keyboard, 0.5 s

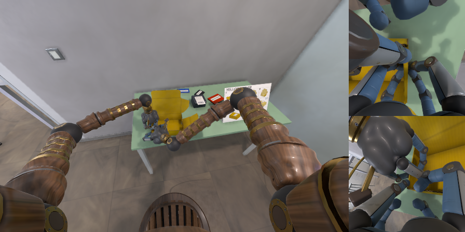R -168 726 500, -58 46 67, 30 89 -35, 16, tips 0 -1 180, 34 0 133, 0 34 132, -34 0 132. L -179 778 568, 3 100 0, -66 2 -75, 9, tips 0 14 172, 14 -5 173, 4 -14 171, -10 4 171. Base. Camera 817, 0 75 66, 100 0 0

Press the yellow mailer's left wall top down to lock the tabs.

R> f15 k2 l1 x6 thumb 0 1 -1 L> x9 index 0 0 -1 middle -3 0 1
